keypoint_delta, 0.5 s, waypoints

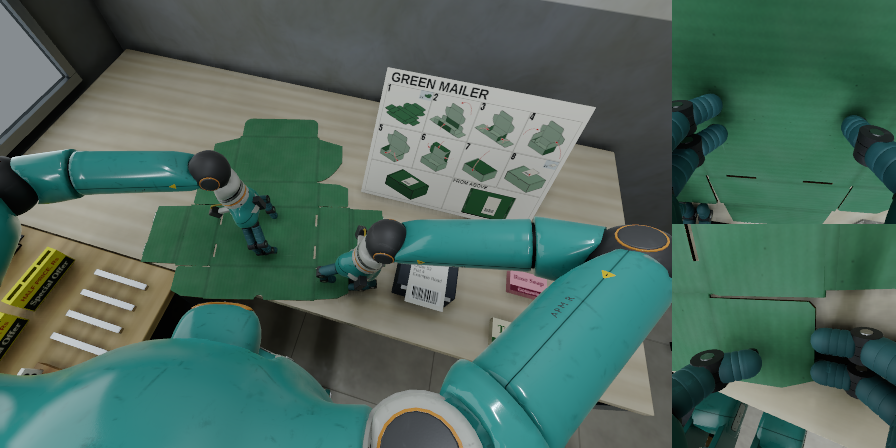R 17 694 223, -31 95 1, 95 31 -2, 30, tips 0 -22 129, 12 24 133, -12 24 133. L -150 685 344, 31 95 -4, 2 4 100, 80, tips 0 49 145, 12 -49 146, -12 -48 147. Base. Camera 706, 1 88 47, 100 -1 0

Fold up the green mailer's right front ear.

R518481502459467499419474500t500500500i500494497m500493497 L499513499500499496500500505t500502501i500507502m500500500 B500500500
